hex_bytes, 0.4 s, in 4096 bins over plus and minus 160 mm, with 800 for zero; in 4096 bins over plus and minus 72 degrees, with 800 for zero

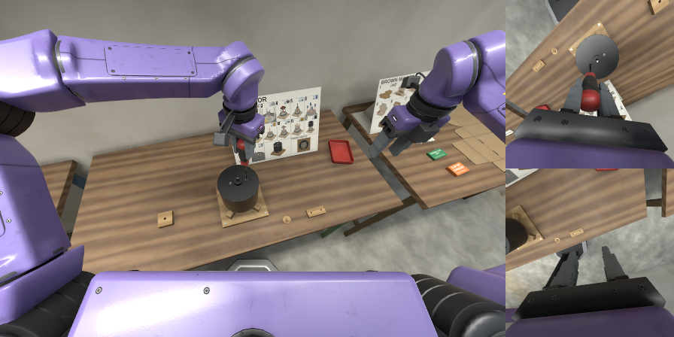R 340 357 286, 0 100 -1, 100 0 7, 46. L -24 378 301, 1 100 -1, -84 1 54, 29. Base. Head 0 57. Camera 720, 0 84 54, 100 0 0

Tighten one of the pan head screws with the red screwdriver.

8008008008008008008408047F97408007FA4ECFFF800800800800800
